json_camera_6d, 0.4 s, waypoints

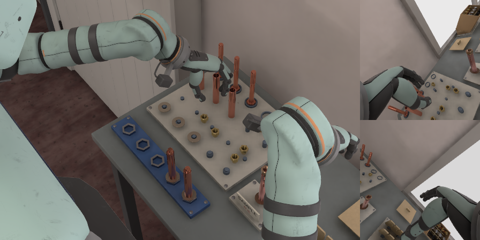R 221 72 868, 4 63 78, 80 -49 36, 81, tips 13 -10 103, 18 89 104, 3 90 105. L 64 -54 1121, 18 70 69, -93 34 -11, 31, tips 12 -19 104, 20 -61 105, 5 -62 105. Base. Camera 998, -4 -63 -78
{"right": {"position": [0.221, 0.072, 0.868], "rotation": [-0.604, -0.602, 0.522, 0.796, -0.491, 0.355], "gripper": 0.081, "thumb": [0.013, -0.010, 0.103], "index": [0.018, 0.089, 0.104], "middle": [0.003, 0.090, 0.105]}, "left": {"position": [0.064, -0.054, 1.121], "rotation": [0.309, 0.626, -0.717, -0.934, 0.340, -0.105], "gripper": 0.031, "thumb": [0.012, -0.019, 0.104], "index": [0.020, -0.061, 0.105], "middle": [0.005, -0.062, 0.105]}, "base": [0.000, 0.000, 0.000]}

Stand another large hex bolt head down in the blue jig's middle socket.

{"right": {"position": [0.221, 0.073, 0.867], "rotation": [-0.604, -0.602, 0.522, 0.796, -0.491, 0.354], "gripper": 0.081, "thumb": [0.013, -0.010, 0.103], "index": [0.018, 0.089, 0.104], "middle": [0.003, 0.090, 0.105]}, "left": {"position": [0.127, -0.107, 1.168], "rotation": [0.229, 0.688, -0.689, -0.957, 0.287, -0.032], "gripper": 0.023, "thumb": [0.013, -0.021, 0.104], "index": [0.020, -0.059, 0.105], "middle": [0.005, -0.059, 0.105]}, "base": [0.000, 0.000, 0.000]}
